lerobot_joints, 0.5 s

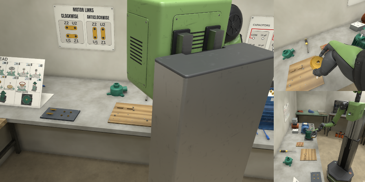R joints -6 24 108 -60 99, 509 -309 200, 58 35 -73, 35 -92 -17, 35, tips 15 12 124, 14 81 125, 6 44 63, -10 42 56. Torso joints 923. Base. Camera -403 340 767, 77 -44 -46, -48 -88 2
{"j1.pos": -6.3, "j2.pos": 24.1, "j3.pos": 108.3, "j4.pos": -60.2, "j5.pos": 99.3, "grip.pos": 36, "thumb_x.pos": 15.1, "thumb_y.pos": 12.4, "thumb_z.pos": 124.3, "index_x.pos": 14.4, "index_y.pos": 80.6, "index_z.pos": 125.2, "middle_x.pos": 6.3, "middle_y.pos": 44.0, "middle_z.pos": 62.8, "ring_x.pos": -10.0, "ring_y.pos": 42.1, "ring_z.pos": 56.4, "t1.pos": 923.2, "forward.pos": 0.0, "left.pos": 0.0, "turn_left.pos": 0.0}

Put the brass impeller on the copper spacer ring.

{"j1.pos": -7.1, "j2.pos": 24.8, "j3.pos": 110.2, "j4.pos": -61.1, "j5.pos": 101.5, "grip.pos": 21, "thumb_x.pos": 15.6, "thumb_y.pos": 31.0, "thumb_z.pos": 121.4, "index_x.pos": 16.3, "index_y.pos": 62.9, "index_z.pos": 122.6, "middle_x.pos": 6.3, "middle_y.pos": 44.0, "middle_z.pos": 62.7, "ring_x.pos": -9.9, "ring_y.pos": 41.3, "ring_z.pos": 56.9, "t1.pos": 923.2, "forward.pos": 0.0, "left.pos": 0.0, "turn_left.pos": 0.0}
